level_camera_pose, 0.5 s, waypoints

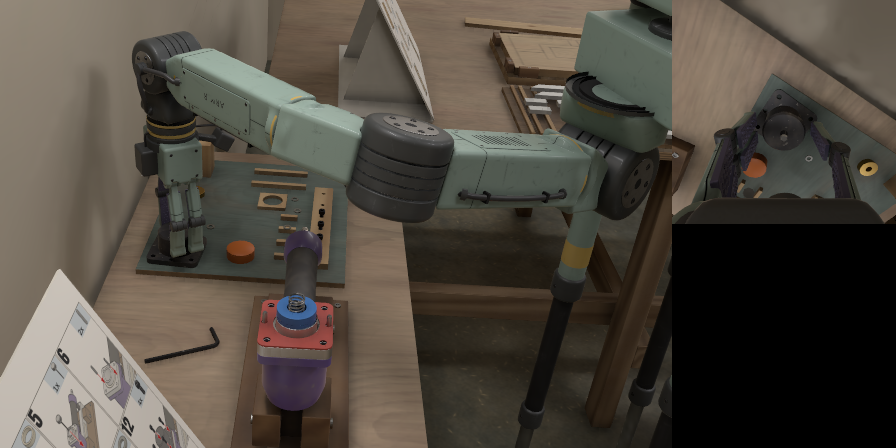R -186 618 973, 0 100 0, -50 0 87, 68. Camera 666, 3 52 85, 100 -6 0
R453655493500600500450500587068

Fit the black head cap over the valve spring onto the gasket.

R453654493500600500450500587041
